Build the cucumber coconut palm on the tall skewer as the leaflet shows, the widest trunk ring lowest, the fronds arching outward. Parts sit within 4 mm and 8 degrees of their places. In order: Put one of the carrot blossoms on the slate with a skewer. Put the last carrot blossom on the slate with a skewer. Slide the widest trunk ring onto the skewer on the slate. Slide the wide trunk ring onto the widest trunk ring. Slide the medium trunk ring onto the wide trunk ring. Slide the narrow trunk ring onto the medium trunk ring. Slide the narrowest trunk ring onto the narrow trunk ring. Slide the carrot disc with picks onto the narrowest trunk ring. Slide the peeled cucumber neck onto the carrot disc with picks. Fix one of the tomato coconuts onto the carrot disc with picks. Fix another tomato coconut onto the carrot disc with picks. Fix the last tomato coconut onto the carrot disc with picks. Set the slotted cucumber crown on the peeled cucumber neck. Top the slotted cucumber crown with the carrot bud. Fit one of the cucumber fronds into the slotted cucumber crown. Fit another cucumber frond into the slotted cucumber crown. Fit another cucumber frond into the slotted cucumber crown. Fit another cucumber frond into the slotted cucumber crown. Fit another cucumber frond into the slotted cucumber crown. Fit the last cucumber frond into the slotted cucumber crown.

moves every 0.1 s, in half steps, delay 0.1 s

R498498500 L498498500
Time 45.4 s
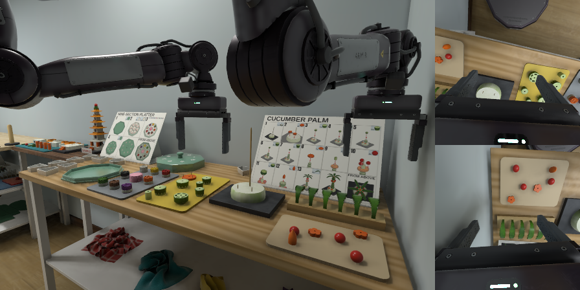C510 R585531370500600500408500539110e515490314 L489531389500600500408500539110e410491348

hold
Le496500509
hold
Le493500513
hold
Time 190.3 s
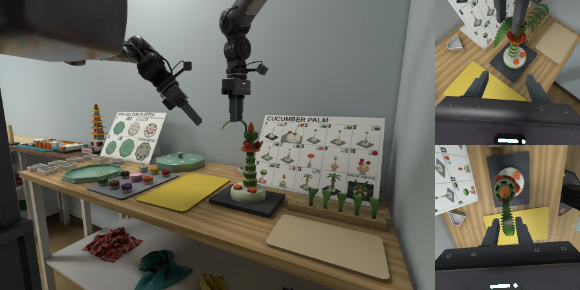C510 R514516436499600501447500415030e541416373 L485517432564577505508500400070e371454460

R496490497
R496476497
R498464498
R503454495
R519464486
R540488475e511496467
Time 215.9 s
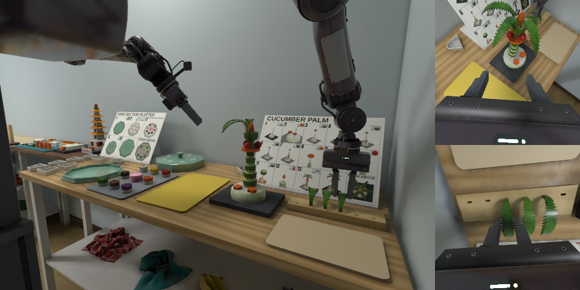C510 R587567404500600500413500549025e544449363 L485517431564576505508500400070e371454460

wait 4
R496496497
hold
hold
R496484497
R496470497
R496452497
R494440499500496500500
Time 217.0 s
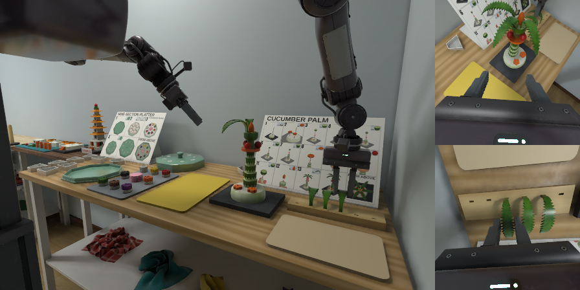C510 R587564404500600500413500549025e545447361 L485517432564577505508500400070e371454460

R486438499500478500500
R474444499500456500500
R464448499500434500500
R457450500500420500500e503482464
R453450499500416500500e505486466
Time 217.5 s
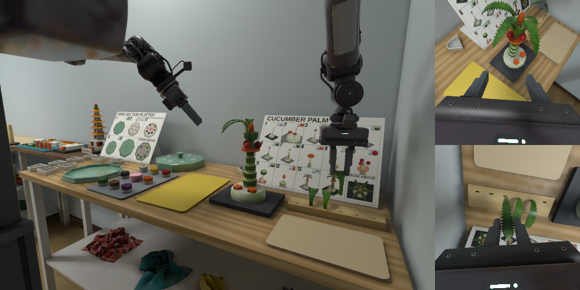C510 R582549404500600500402500520025e548437352 L485517431564576505508500400070e371454460

R453450499500414500500e502478472
R453448501500412500500
R451452500500414502500
R447456500500414502500
R447458500500414500500
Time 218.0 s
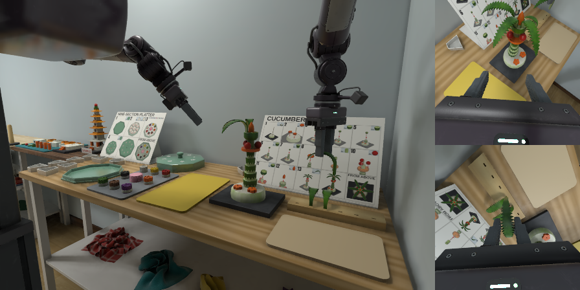C510 R570536404500600501418501442025e548432341 L485517431564576505508500400070e371454460

R445458499500414500500
R443460499500414502500
R441464500500414502500
R439466500500412502500e499488496
R439464500500414502500e500488498
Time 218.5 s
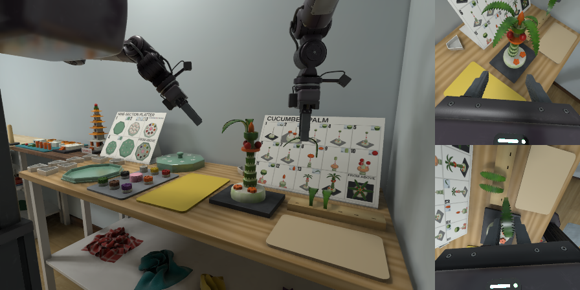C510 R555525404499600501487501401025e548430335 L485517431564576505508500400070e371454460

R441464500500414502500e500488500
R441466498500414502500
R441464498500414500500
R441464500500414500500
R441466500500414502500
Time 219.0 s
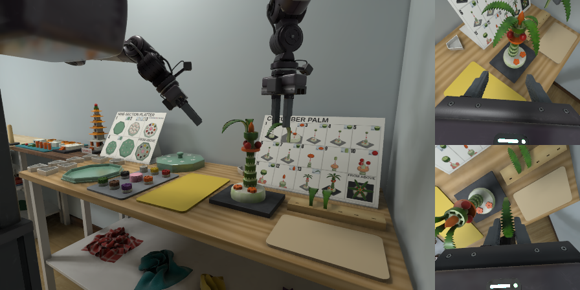C510 R540516404499600500565501424025e547428334 L485517432564577505507500400070e371454460

R442466503500416502500e499474524
R445470507500422502500
R460480527500438502500
R473492544500458502500
R485498544500476500500
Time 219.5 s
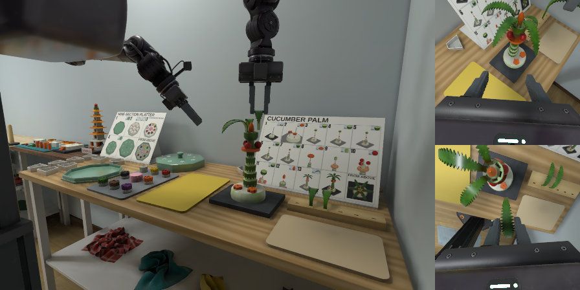C510 R526508407499600498599501487025e548422340 L485517431564576505508500400070e371454460

R494502531500490500500
R497502514
hold
hold
hold
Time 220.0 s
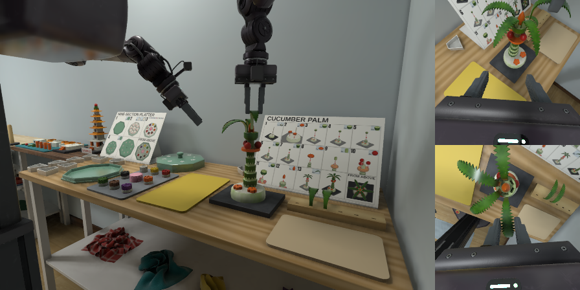C510 R524509415498600498600501499025e547420348 L485517432564577505508500400070e371454460

R497504504502500498500
R498510510
R499514506502498498500
R498516502
R498516498
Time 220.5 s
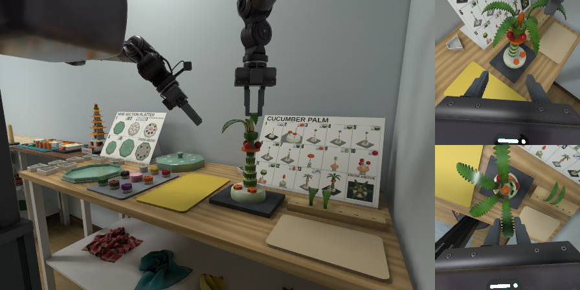C510 R525511416499600499600501499025e547420349 L485517432564576505508500400070e371454460

R498516498
R496514497
R496512499
hold
hold
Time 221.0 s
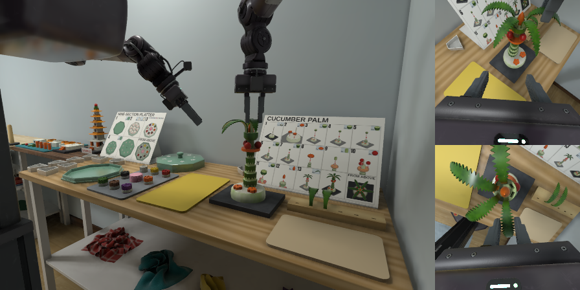C510 R525516416499600500600501499025e547421350 L485517431564577505508500400070e371454460

hold
R496498497500500500505
hold
hold
R498498500
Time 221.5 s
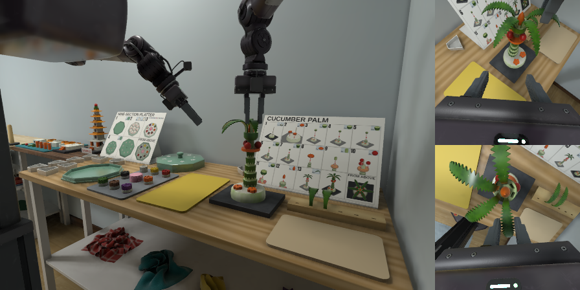C510 R524516416499600500600501499029e547422350 L485517431564576505508500400070e371454460

R498496500
R498486500
R496472499
R498458498500504498500
R505454495500512498500
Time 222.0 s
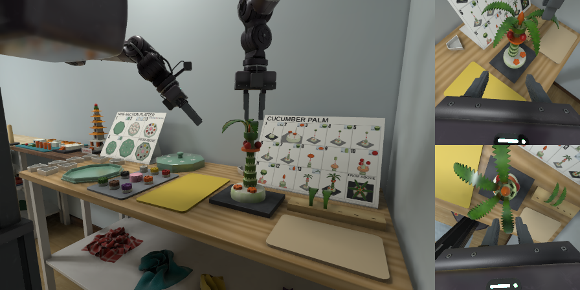C510 R525512416499600499600501499030e547421350 L485517432564577505508500400070e371454460

R516470491500530500500
R531494488500548500500
R546512487500566500500e501506484
R552520484500580500500
R555522480500588500500
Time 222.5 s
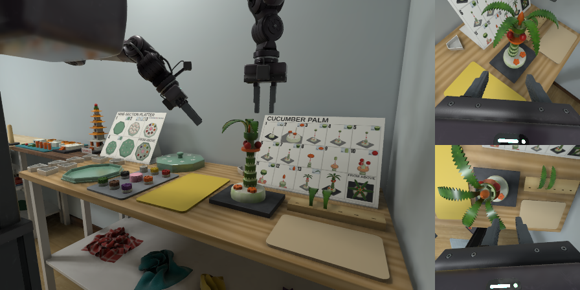C510 R533509413499600500590501457030e548421344 L485517432564576505508500400070e371454460

R555524480498588500500
R553526482498588498500
R548532483500588498500
R542538484500588498500
R540542486498588498500e501506504
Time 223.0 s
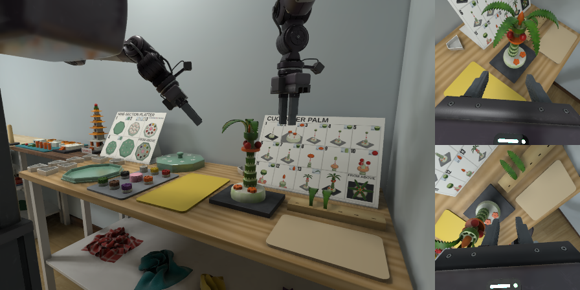C510 R548517409499600500528500404030e548426338 L485517432564576505508500400070e371454460

R535546487498588498500e502504513
R533548490500588498500e502508513
R531554488500588498500
R529554487500588498500
R529554489500588500500
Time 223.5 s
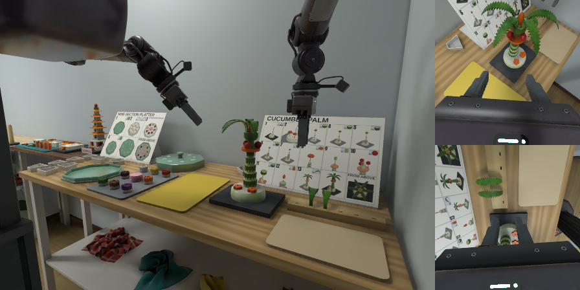C510 R558532406500600499447499415030e548429340 L485517432564576505508500400070e371454460

R529554489500590500500
R529554489500588498500
R529554489500588498500
R529554489500588498500
R529552489500588498500
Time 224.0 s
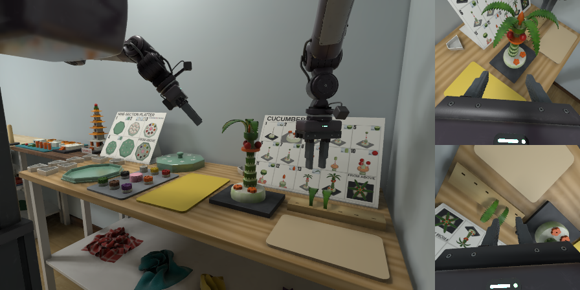C510 R567547403499600499401499484030e548435344 L485517432564577505508500400070e371454460

R527550489500582500500
R522542490502570500500
R516530493500550498500
R509516496500532498500
R502506498
